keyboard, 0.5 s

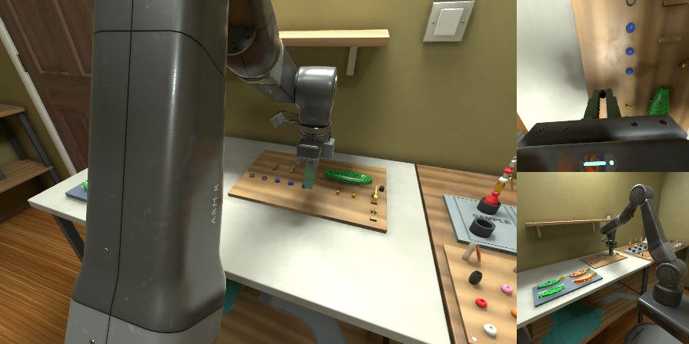R 114 346 509, 1 100 0, 39 0 92, 11. Base. Camera 421, -2 53 85, 100 3 0

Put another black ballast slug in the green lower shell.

> a142 r1 w20 l1 x3
